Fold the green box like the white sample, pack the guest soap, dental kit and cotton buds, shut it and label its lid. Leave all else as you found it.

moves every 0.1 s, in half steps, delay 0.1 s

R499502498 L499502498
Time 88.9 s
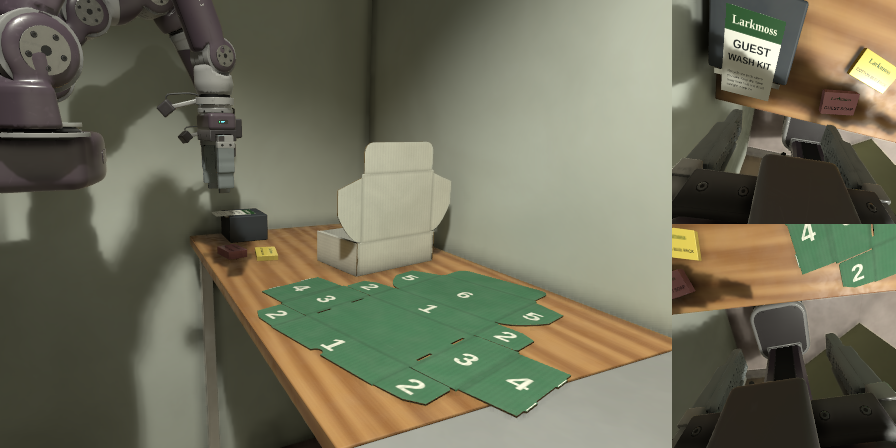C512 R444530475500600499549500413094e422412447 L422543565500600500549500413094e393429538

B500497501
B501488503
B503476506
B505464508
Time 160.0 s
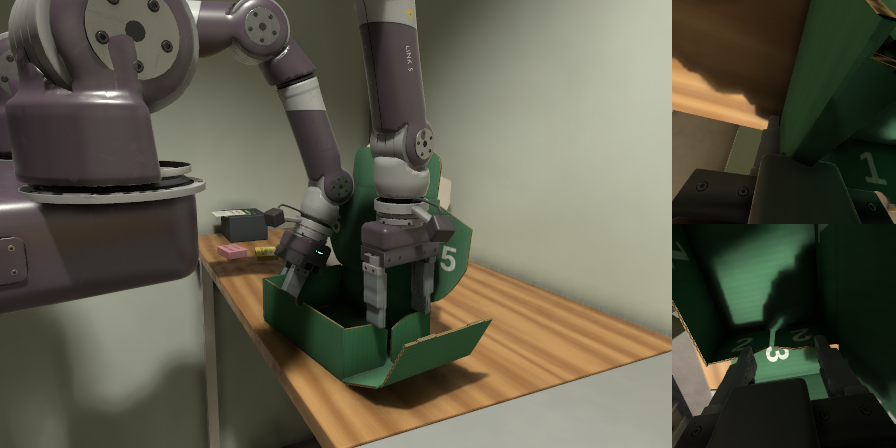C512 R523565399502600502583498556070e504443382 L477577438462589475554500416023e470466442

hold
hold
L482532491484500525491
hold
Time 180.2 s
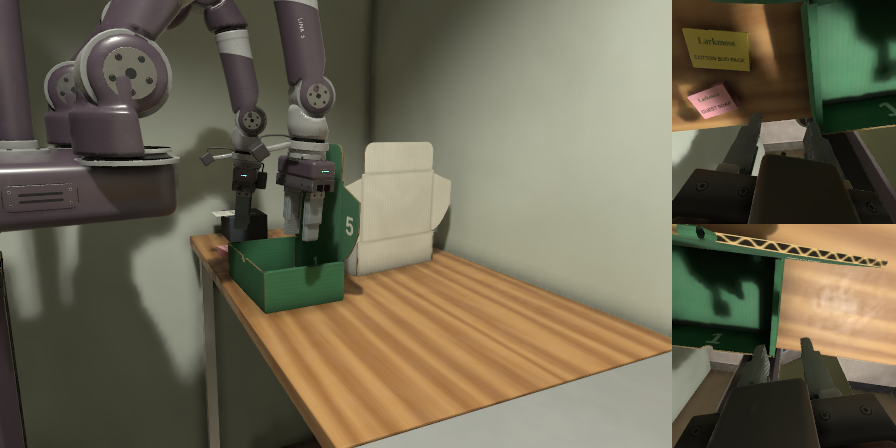C512 R487546445492600502574507433039e472424433 L447555511490599500503500400057e433434503

R557454484518426489497 L468522569503578502505
R557464484517426487496 L468534569504576505500
R556468486516426484500 L469544572503576506505
R556470486514426483500 L469552572503576506500
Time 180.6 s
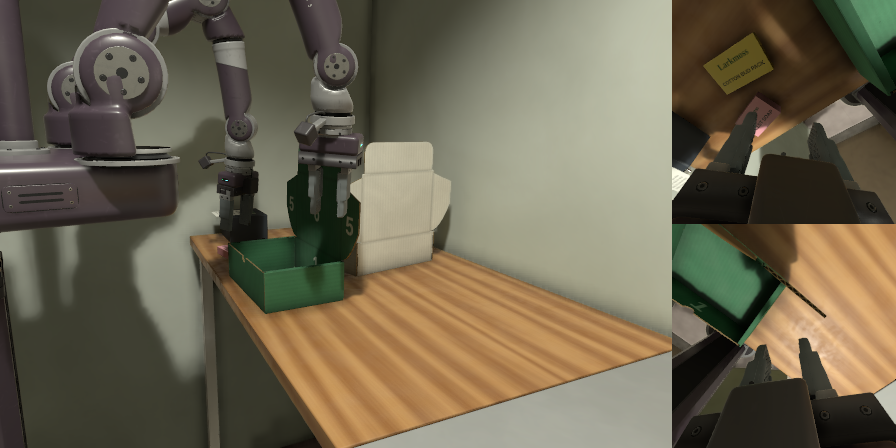C512 R499536442497599513598506482035e469419423 L440560526490599508450502414067e431436512

R556470486515428481500 L470552566503570506500
R555472483515428478500 L481534542503546506500
R553474484513432477500
R533484491508458486500
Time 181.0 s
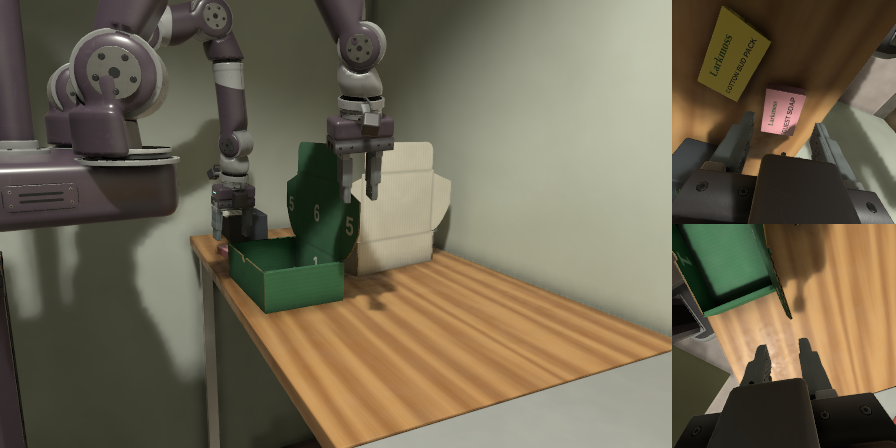C512 R511530439501597524593491534035e469418416 L436569538490599513419499441067e430445521

R509496496503484495500 L500502500
hold
hold
hold
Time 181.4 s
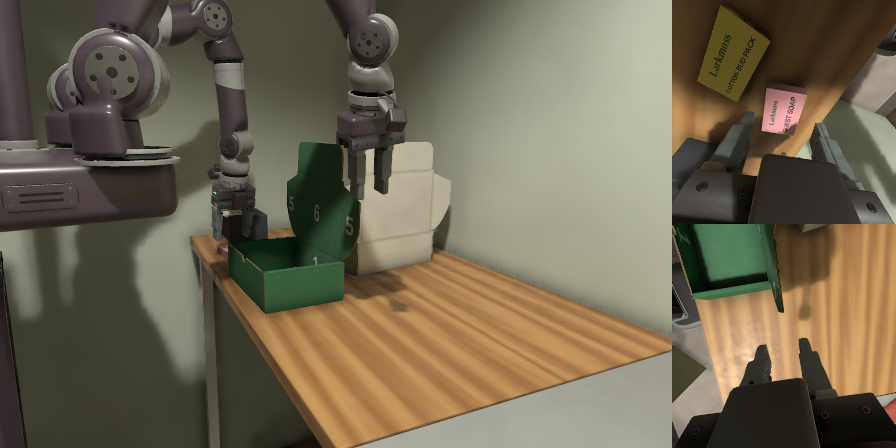C512 R514528438501596526588486546035e470419414 L436569538489598514419500441067e430445521

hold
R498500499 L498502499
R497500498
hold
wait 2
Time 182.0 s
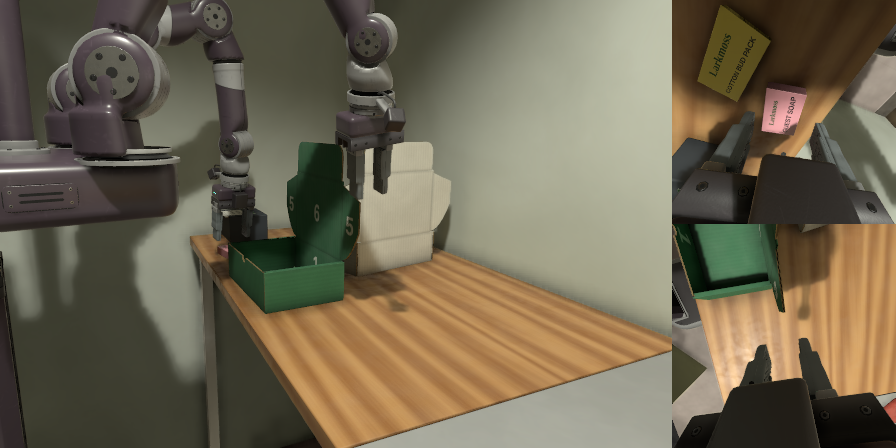C512 R514528438501596526588486546035e470418414 L436569538489598514419500441067e430445521

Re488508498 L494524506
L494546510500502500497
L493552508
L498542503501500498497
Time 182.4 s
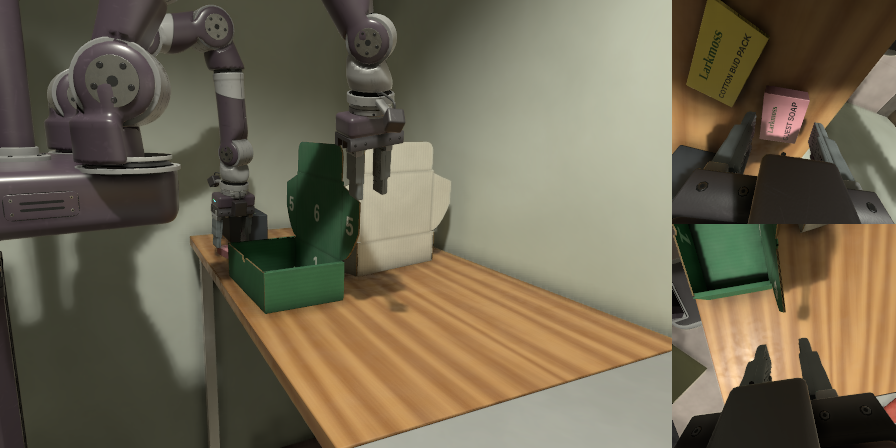C512 R514528438501596526588486546035e468420414 L435575539489598514419499442064e430450523

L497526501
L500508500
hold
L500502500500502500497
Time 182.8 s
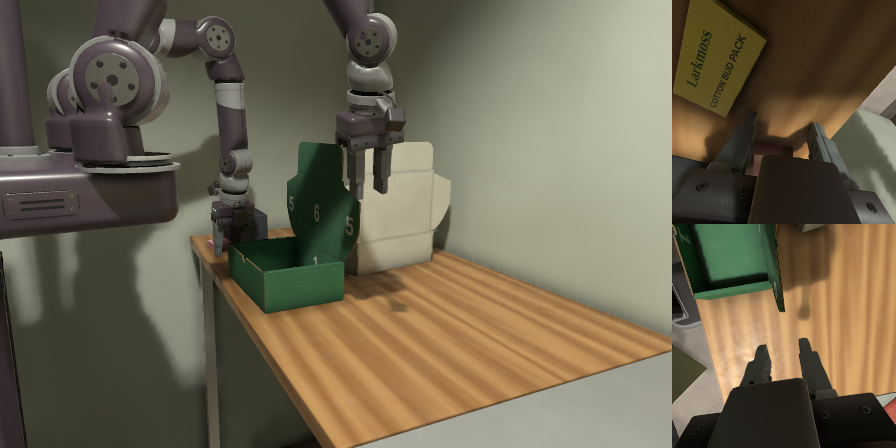C512 R514528438501596526588486546035e468420414 L435579539490598514419500441061e430455523

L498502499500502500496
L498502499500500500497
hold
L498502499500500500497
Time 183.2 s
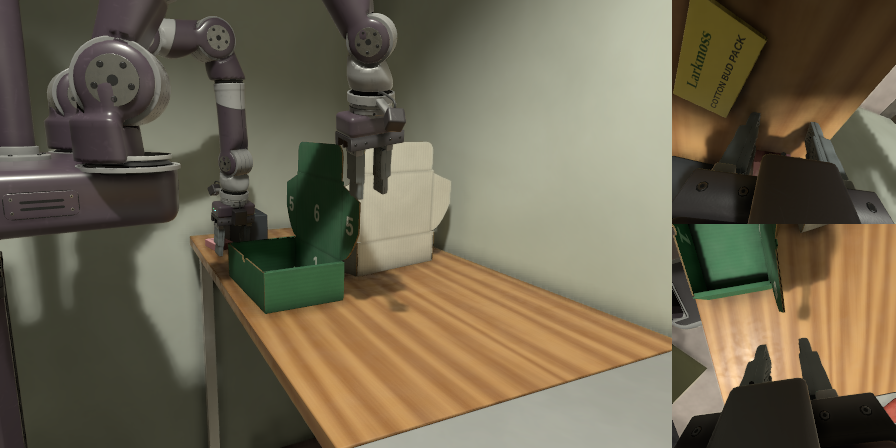C512 R514528438501596526588486546035e468420414 L435579539490598514419500442055e430455523

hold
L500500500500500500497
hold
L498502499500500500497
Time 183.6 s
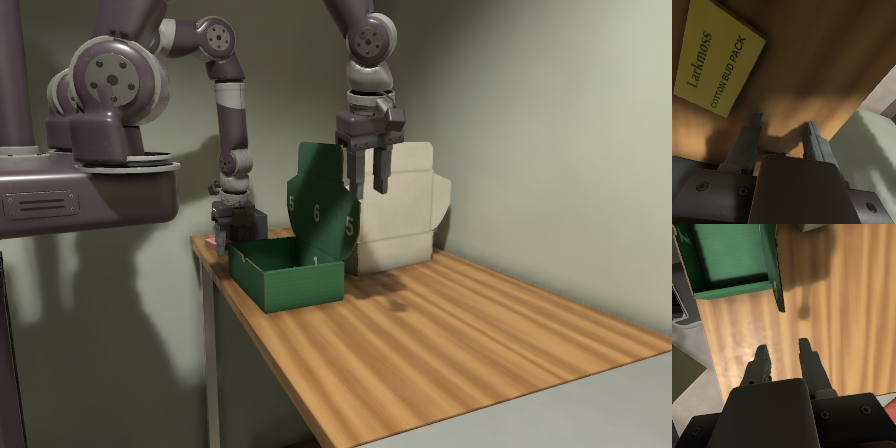C512 R514528438501596526588486546035e468420414 L435579540490598514419500442049e430455523

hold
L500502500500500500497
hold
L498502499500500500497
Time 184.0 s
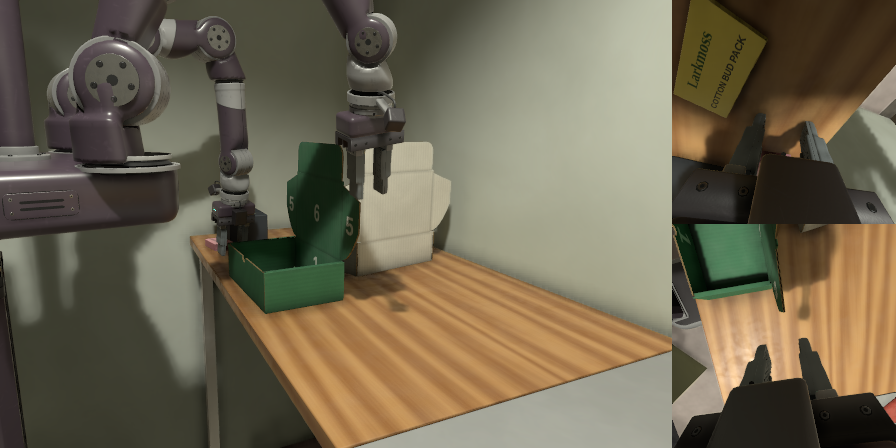C512 R514528438501596526588486546035e468420414 L435579539490598514419500442043e430455523

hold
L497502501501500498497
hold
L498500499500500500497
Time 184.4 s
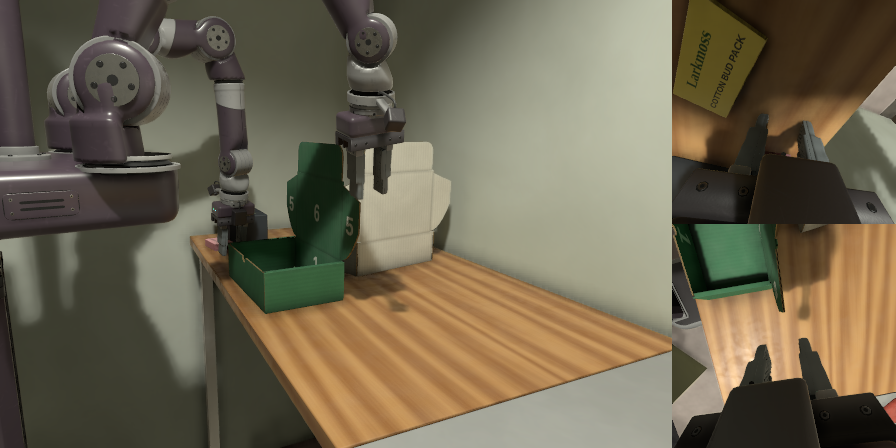C512 R514528438501596526588486546035e468420414 L435579540490598515419500442037e430455523

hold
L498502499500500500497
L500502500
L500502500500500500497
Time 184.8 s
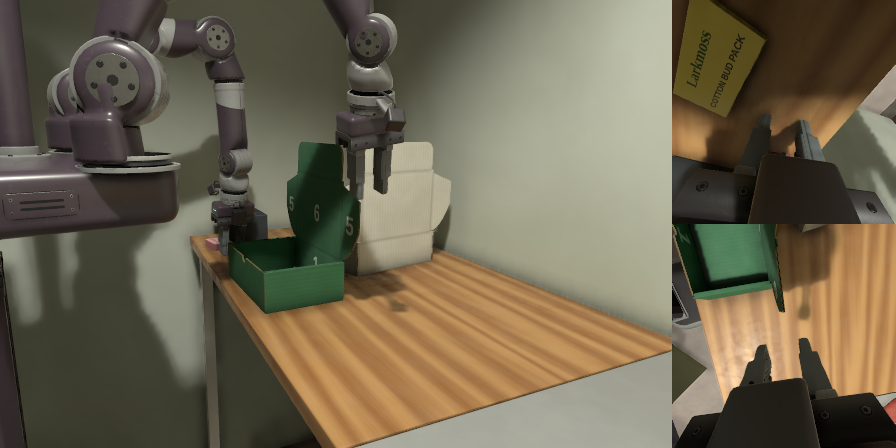C512 R514528438501596526588486546035e468420414 L435579540490598514419500442031e430455523

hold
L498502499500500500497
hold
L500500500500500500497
